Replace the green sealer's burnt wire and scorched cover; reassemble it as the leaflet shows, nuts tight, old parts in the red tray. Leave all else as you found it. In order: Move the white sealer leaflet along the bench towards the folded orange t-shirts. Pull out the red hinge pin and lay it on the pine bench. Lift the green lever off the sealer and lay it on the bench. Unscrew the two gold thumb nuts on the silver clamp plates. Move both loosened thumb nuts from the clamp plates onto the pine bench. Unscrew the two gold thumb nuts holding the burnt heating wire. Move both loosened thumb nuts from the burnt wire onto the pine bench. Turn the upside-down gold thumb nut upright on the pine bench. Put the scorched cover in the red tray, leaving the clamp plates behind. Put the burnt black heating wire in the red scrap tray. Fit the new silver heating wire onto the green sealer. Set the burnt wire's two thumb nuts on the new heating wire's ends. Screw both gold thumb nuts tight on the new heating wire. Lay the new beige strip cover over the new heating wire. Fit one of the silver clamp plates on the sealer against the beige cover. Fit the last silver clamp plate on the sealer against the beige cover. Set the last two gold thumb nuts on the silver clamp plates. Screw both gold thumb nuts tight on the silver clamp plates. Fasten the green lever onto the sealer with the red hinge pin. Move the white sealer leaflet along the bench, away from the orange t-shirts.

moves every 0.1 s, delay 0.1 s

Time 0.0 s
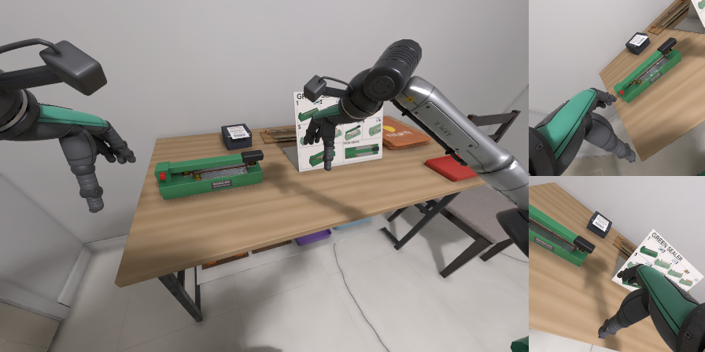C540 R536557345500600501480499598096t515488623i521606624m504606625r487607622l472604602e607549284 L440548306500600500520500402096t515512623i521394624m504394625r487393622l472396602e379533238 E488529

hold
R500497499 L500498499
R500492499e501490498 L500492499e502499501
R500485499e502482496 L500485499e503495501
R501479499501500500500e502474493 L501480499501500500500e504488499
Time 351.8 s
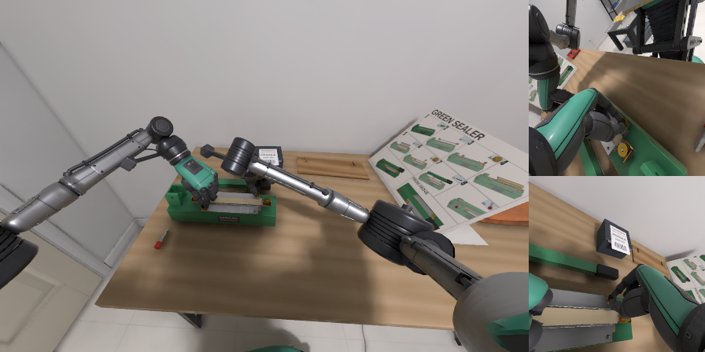C541 R496599349500600501536499593000t514537624i516555626m507543575r490540566l479539560e565573297 L459599335501600500408501539000t515463625i516444626m506456575r490460566l479461559e406559272 E490533

R501500499500444500500 L500500499500445500500t500499500
R501499498500438500500i500501500e550488490 L500500499500439500500e462504460
R501499499500439501500 L500500500500440500500i500500499
R500499500500443501500 L501500500501443499500
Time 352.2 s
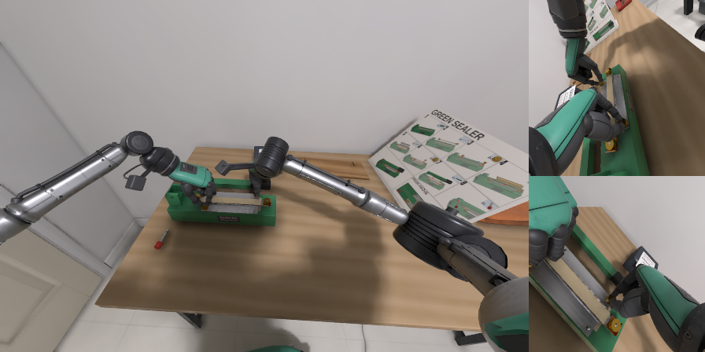C541 R496599349501600501466500594000t515538624i516557626m507543575r490540566l479539560e580571295 L458599336499600499405499469000t515462625i516444626m506456575r490460566l479461559e395561261 E490533

R500499501500445501500e519485498 L501500499501445499500e487503479
R501499501500446501500 L501500499501446499500
R501499501499446502500 L500500500500446500500
R500500501499444502500 L500500500500444501500i500501500
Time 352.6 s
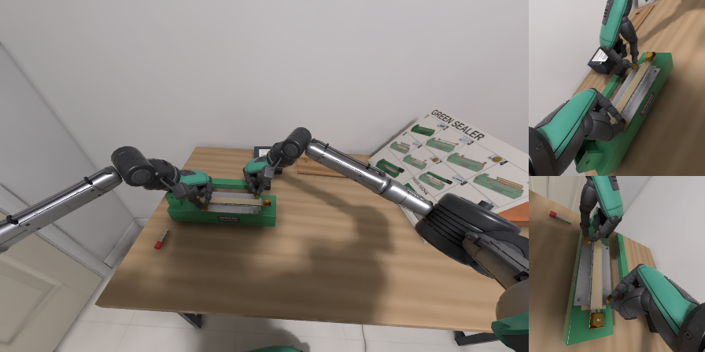C541 R496599349502600501409501542000t515538624i516556626m507543575r490540566l479539560e588565294 L458599335501600500455500411000t515462625i516444625m506456575r490460566l479461559e389562253 E490533

R500500501500442501500 L500501501500442501500
R500499501500440501500 L500501501500440501500
R499499500499441501500 L500500501500441501500e539514533
R499499500499460500500 L500500500500460501500
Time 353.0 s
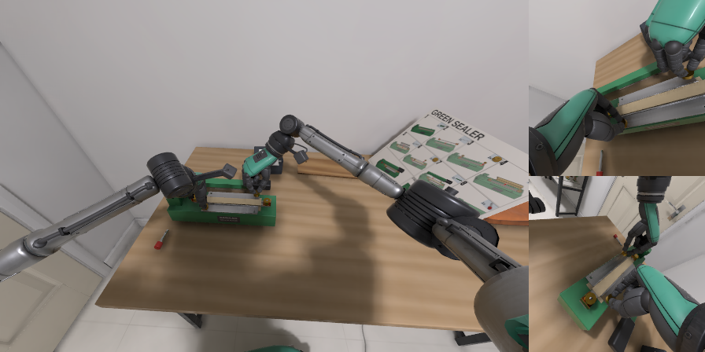C541 R496599349500600501408500461000t515538624i516556626m507543575r490540566l479539560e576563300 L458599335502600500536499407000t515462625i516446625m506456575r490460566l479461559e397567259 E490533

R500499500500483500500 L500500500500483502500i499498501
hold
Li500499500
hold
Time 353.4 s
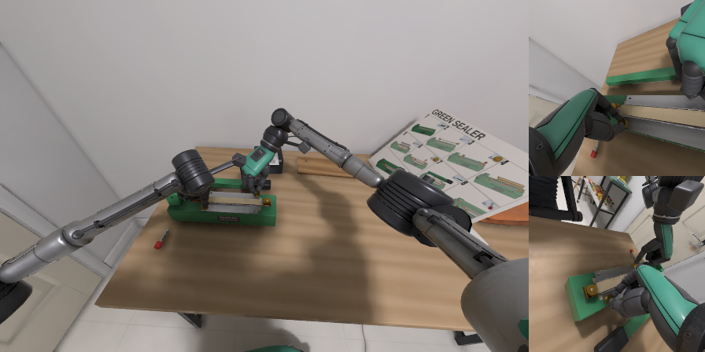C541 R496599349499600501421500439000t515538624i516556626m507543575r490540566l479539560e566559303 L458599335501600500558500418000t515462625i516443626m506456575r490460566l479461559e404569265 E490533

hold
R500504500 L500504500
R500506500500505500500 L500507499500504500500
R500506500500525499500 L500507499499524500500
